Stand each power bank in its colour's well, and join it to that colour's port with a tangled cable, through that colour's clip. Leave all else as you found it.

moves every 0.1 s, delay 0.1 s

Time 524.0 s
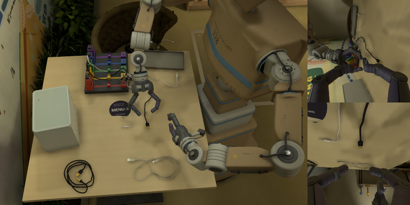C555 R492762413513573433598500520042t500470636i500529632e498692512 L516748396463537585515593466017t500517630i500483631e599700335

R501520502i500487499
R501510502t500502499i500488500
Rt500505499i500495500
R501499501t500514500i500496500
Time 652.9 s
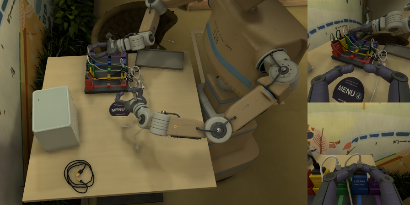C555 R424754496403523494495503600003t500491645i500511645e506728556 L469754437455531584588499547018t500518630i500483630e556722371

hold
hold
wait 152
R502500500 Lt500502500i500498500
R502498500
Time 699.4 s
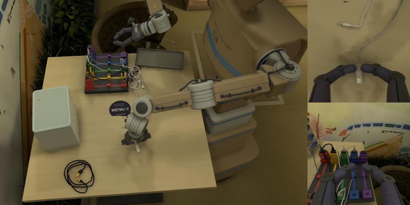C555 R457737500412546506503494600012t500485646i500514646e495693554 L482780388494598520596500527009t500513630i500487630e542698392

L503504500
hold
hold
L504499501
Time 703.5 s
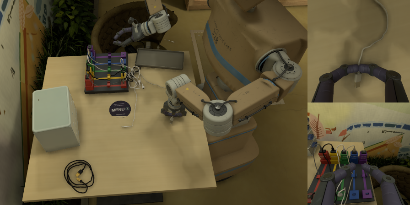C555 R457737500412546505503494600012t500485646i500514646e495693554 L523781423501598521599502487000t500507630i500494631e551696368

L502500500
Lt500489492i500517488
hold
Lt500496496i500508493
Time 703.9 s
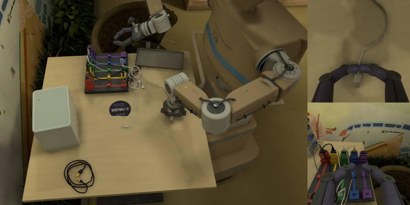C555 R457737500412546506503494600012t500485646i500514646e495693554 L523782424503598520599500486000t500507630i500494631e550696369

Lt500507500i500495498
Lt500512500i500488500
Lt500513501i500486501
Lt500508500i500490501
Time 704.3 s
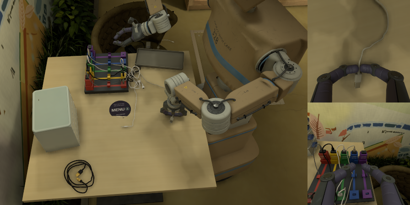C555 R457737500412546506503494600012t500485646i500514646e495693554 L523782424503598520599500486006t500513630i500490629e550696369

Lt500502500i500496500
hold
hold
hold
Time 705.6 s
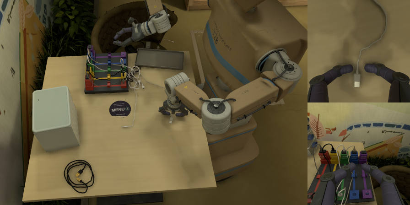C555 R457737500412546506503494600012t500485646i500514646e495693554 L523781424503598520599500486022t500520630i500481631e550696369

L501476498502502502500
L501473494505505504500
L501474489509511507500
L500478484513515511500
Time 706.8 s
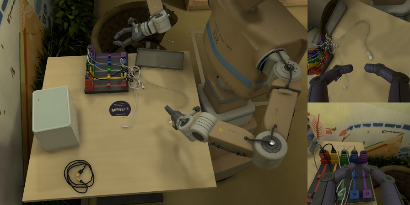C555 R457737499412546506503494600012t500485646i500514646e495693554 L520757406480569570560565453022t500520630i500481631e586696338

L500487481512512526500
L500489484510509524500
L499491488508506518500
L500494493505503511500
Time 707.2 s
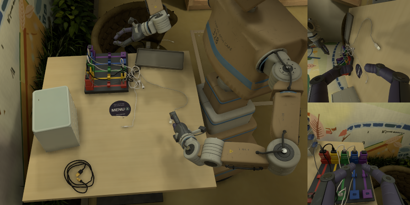C555 R457737499412546506503494600012t500485646i500514646e495693554 L519751398472544585522589461022t500520630i500481631e596700335

L500496498502501505500
hold
hold
L501499501500500500500
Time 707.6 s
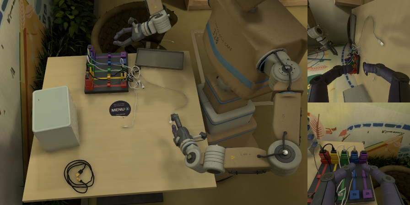C555 R457737499412546506503494600012t500485646i500514646e495693554 L519750396471537588512593465022t500520630i500481631e597701335

hold
Rt500498501i500502501
Rt500488504i500512504
Rt500468506i500532506
Rt500453501i500549501
Rt500457496i500547496
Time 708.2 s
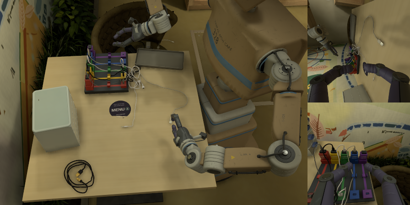C555 R457737499412546506503494600038t500472651i500526651e495693554 L519750396471537588512593465022t500520630i500481631e597701335

Rt500471494i500532494
hold
hold
hold
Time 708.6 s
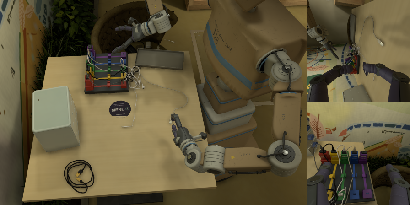C555 R457737499412546506503494600126t500427647i500572647e495693554 L519750396471537588512593465022t500520630i500481631e597701335

hold
Rt500508500i500487500
Rt500515503i500475502
Rt500534507i500455502
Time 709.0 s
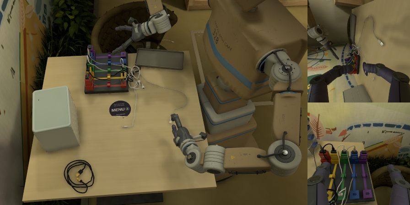C555 R457737499412546506503494600126t500428646i500571647e495693554 L519750396471537588512593465022t500520630i500481631e597701335

Rt500535504i500458499
Rt500527501
Rt500515497
Rt500512496
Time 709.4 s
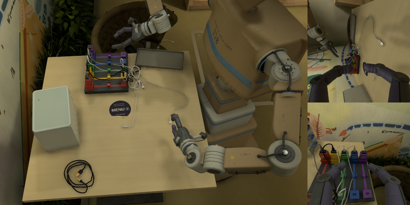C555 R457737499412546506503494600042t500466652i500525648e495693554 L519750396471537588512593465022t500520630i500481631e597701335

Rt500511495
hold
hold
hold
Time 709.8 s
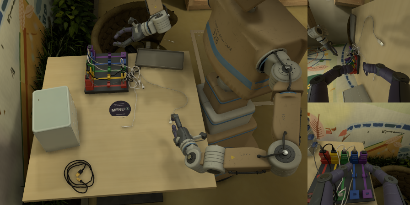C555 R457737499412546506503494600025t500478647i500520647e495693554 L519750396471537588512593465022t500520630i500481631e597701335

hold
R501499502
hold
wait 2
R502499497503497502500t500488496i500513487e500504500
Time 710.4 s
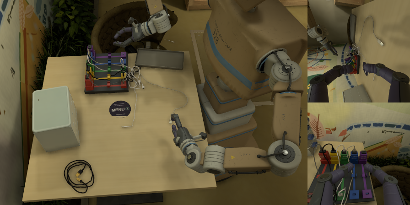C555 R457737500412546506503494600023t500480646i500520647e495693554 L519750396471537588512593465022t500520630i500481631e597701335

R502498491507493503500t500489490i500512484
R503497483512487504500t500490485i500510486
R504496477517482506500t500498488i500499493
R505496472520479508500t500501494i500493498
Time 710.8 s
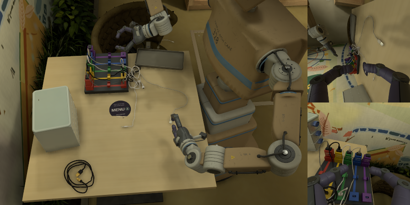C555 R458736493409542499489479597043t500469634i500529632e495693553 L519750396471537588512593465022t500520630i500481631e597701335

R506497470522478509500t500502498i500488499
R509499470522478509500t500502499i500488500e499502492
R511500470521478509500t500506499i500495500e500505495
R512500470521478509500t500513500i500495500
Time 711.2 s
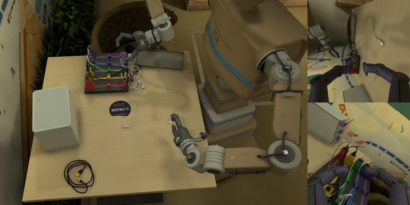C555 R460736479407533481465446577029t500472630i500518631e494692548 L519750396471537588512593465022t500520630i500481631e597701335

R513501470521478510500t500504499i500496498
R515502469522477511500t500509495i500483490
R517503469522478511500t500502500i500499500
R518503471520479511500
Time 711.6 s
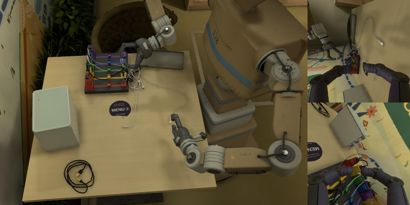C555 R465736466411529464456422545014t500481628i500511628e494691543 L519750396471537588512593465022t500520630i500481631e597701335

R519504471520477512500t500502503i500507505
R519505471521477512500t500505498i500493497
R520506472521478513500t500513492i500480487
R520507475519479513500t500500501i500502501
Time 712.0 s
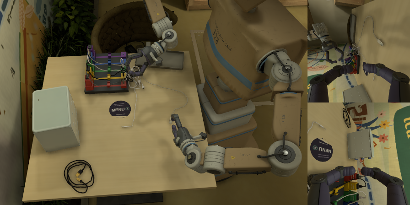C555 R473739450423530444465406498006t500487628i500509628e494691538 L519750396471537588512593465022t500520630i500481631e597701335

R521507475519478513500
R522509476520478513500t500496504
R522510478520478514500
R522511479520478514500
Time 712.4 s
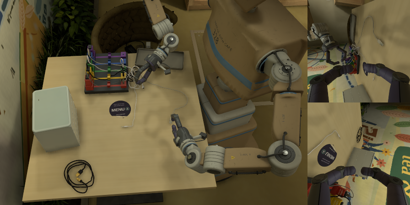C555 R482743438437535431491408461010t500486630i500513630e494693535 L519750396471537588512593465022t500520630i500481631e597701335

R522513480519478514500
R522514481519478513500e505485477
R522514482520478513500
R522514484520478513500
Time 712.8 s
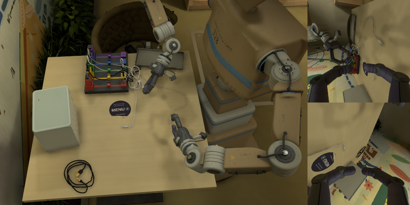C555 R491749429451544425522422441011t500486630i500513630e495688526 L519750396471537588512593465022t500520630i500481631e597701335

R523515485520477513500
R523515487519478513500e512484471
R523515489519478512500e514484469
R523515492520477511500e515485472
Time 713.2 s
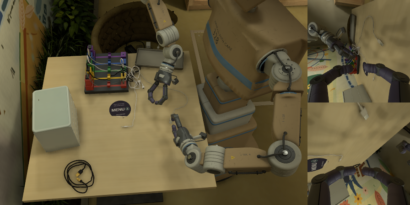C555 R502757421468561427560454435011t500486630i500513630e498682514 L519750396471537588512593465022t500520630i500481631e597701335

R523516495521477510500e517487472
R525517499521477510500e519488472
R525517502521478508500e518495474
R525515504521478507500e515502478
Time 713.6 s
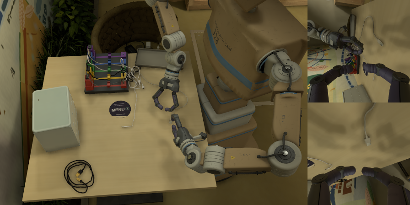C555 R513766419481578441586483451011t500486630i500513630e505676502 L519750396471537588512593465022t500520630i500481631e597701335

R522513506519480505500e512509481
R518510506515485503500e509512485
R513506505510491502500
R507502503505496501500
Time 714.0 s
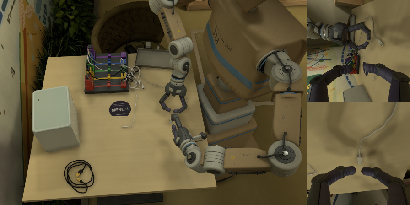C555 R521772421490591459596499473011t500486630i500514630e510678493 L519750396471537588512593465022t500520630i500481631e597701335

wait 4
R500498501
hold
hold
hold
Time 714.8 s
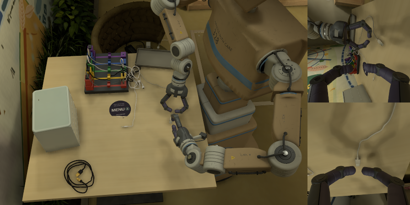C555 R522772421490592461597500475011t500486630i500513630e512678492 L519750396471537588512593465022t500520630i500481631e597701335

R499504502499499500500t500501500i500499501
R499509502e495514502
R499513502i500499500e494522501
R499516503499499501500
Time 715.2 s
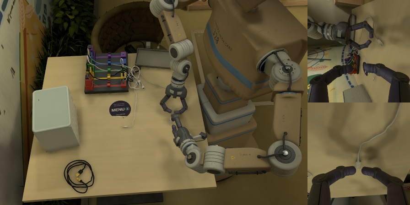C555 R522775421491591461597499476010t500487630i500513631e511681492 L519750396471537588512593465022t500520630i500481631e597701335

R500515503
R501511502
R501507501
R501504501
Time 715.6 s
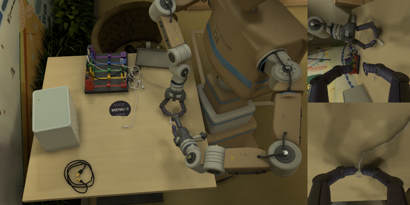C555 R521782422490591460597500477009t500487630i500513631e510687493 L519750396471537588512593465022t500520630i500481631e597701335

R500502501
hold
hold
Rt500504501i500496501
hold
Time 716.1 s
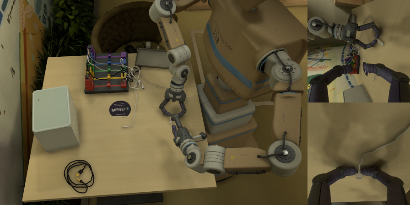C555 R521782422490591460597500477008t500487629i500512630e510688493 L519750396471537588512593465022t500520630i500481631e597701335

Ri500496501
Rt500503501i500496501
Rt500498500i500500501
Rt500502498i500495497
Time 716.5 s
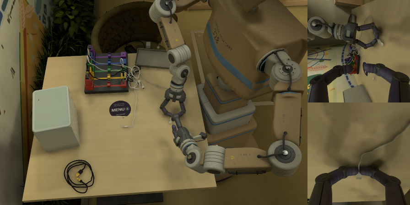C555 R521782422490591460597500477001t500491630i500509630e510688493 L519750396471537588512593465022t500520630i500481631e597701335

Ri500495497
Rt500503499
hold
hold
Ri500495498
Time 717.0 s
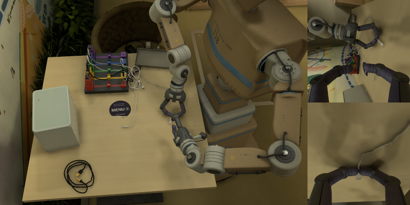C555 R521782422490591460597500477000t500492629i500508629e510689493 L519750396471537588512593465022t500520630i500481631e597701335

R501499502
R501497502t500504499i500493497
R501494502 L500499502
R500487501t500505498i500492496 L501499508501501501500
R500481502t500505497i500491495 L501500516502501501500
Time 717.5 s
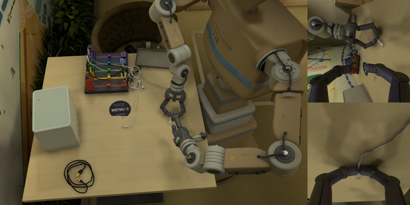C555 R522782422490591460597500477000t500492630i500507630e510688493 L519750396471537588512593465022t500520630i500481631e597701335

R499475506499496500500t500506496i500490494 L501502527503502501500
R496471512497492499500t500507496i500489494 L502505537504503501500
R491472522493485499500i500488493e477483539 L500507545504503502500
R488477530490479499500t500508495i500487492e472488554 L498507548505503502500e483515508
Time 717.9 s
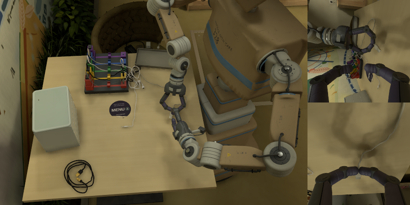C555 R521772424493590458598499482000t500492630i500507631e506681498 L520751406473533591509594469022t500520630i500481631e594705337

R487481534488476499500i500486491 L496507546504503502500e481515510
R488485533488478499500t500509494 L495507538503502501500e481515511
R491488526490482500500i500485490 L496506529
R494492516493488500500t500510493i500484489 L497504518
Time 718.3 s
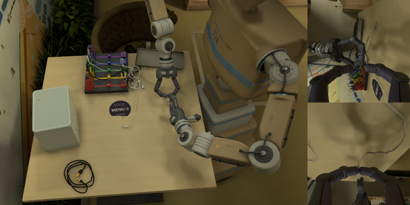C555 R516764436507583445599499511000t500492630i500507631e496678524 L519754424476527593506596474022t500520630i500481631e586712341

R498496508i500483489 L499501509
Rt500511492i500483488
Ri500482488
hold
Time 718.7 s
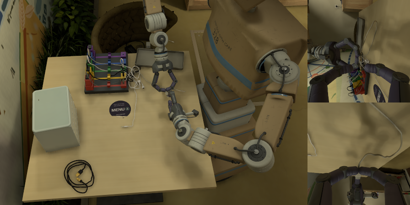C555 R515761442515578440597500525000t500492630i500507631e495679532 L517756430477526594506597475022t500520630i500481631e584714343

hold
Rt500512492
L499498501
L498498501
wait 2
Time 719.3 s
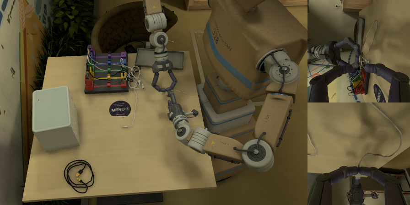C555 R515761442515579440597500525000t500492630i500507631e495679532 L517756430477526594506597475022t500520630i500481631e584714343

R501497499499500500500 L501499501500500501500t500498500i500502500
R501494496498500500500t500513491i500480486 L501499501500500502500
R502493492498501500500 Lt500499500i500501500
R503494490
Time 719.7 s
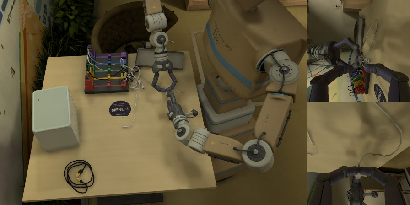C555 R515760441515578439597501525000t500492630i500507631e495679532 L517756430476526594505597475020t500518630i500482631e584714343

R504494489
R504495489
R503496492
R502497495
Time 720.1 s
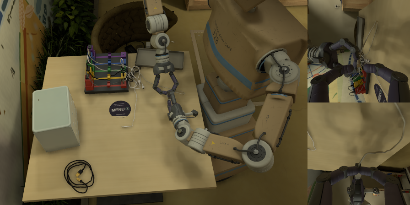C555 R516758435515577438597501524000t500492631i500507631e496678528 L517756430476526594504597475019t500518630i500482631e584714343

hold
hold
hold
Lt500496500i500505500
R501499501
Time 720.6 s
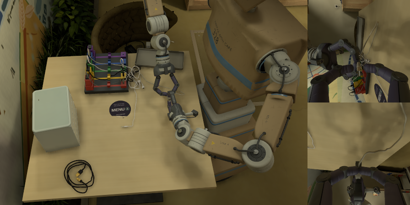C555 R516758434515577438597501524000t500492631i500507631e496678526 L517756430476526594505597475019t500518630i500482631e584714343

Lt500496500i500505500
Lt500497500i500505500
Lt500497500i500505500
Lt500497500i500505500
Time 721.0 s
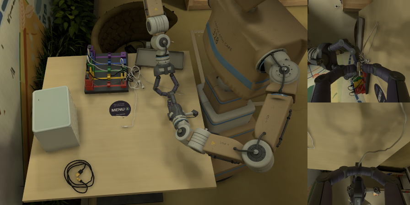C555 R516758434515577438597501524000t500492631i500507631e496678526 L517756430476526594505597475008t500513630i500489631e584714343

Lt500496500i500501500
Lt500496497i500507496
Lt500488491i500520485
Lt500481484i500530473
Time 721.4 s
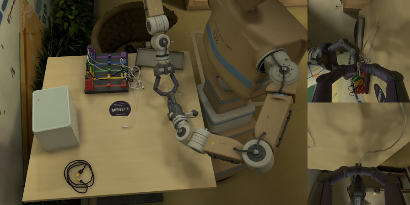C555 R516758434515577438597501524000t500492631i500507631e496678526 L517756430476526594505597475004t500511631i500490631e584714343

Lt500480482i500532470
Lt500479483i500533470
hold
hold
Ri500480485 Lt500479482i500533469
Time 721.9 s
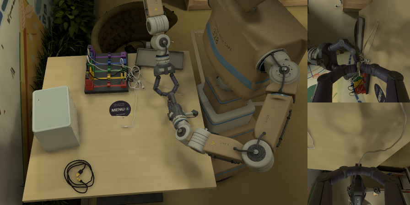C555 R516758434515577438597501524000t500492631i500507631e496678526 L517756430476526594504597475002t500510630i500491631e584714343

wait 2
Rt500511492i500482487
Rt500503495i500492493
Rt500494499i500505498
Rt500491499i500510499
Rt500490501i500512500
Rt500495501i500508501
Ri500503501
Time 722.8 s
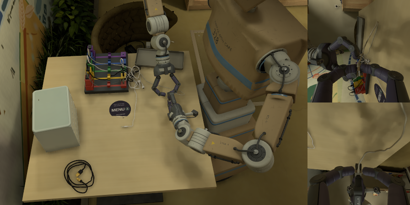C555 R516758434515577438597501524017t500483630i500516630e496678526 L517756430476526594505597475002t500510630i500491631e584714343

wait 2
Ri500499500
R500496503
R500492506
R499490508
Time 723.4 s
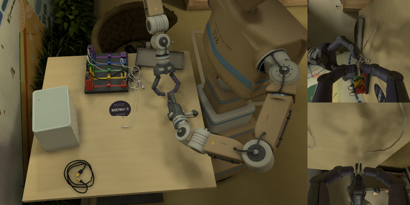C555 R516757434515577438597501524018t500482630i500517631e496678527 L517756430476526594505597475002t500510630i500491631e584714343

R499490508
R499493506
R500496503500500499500
hold
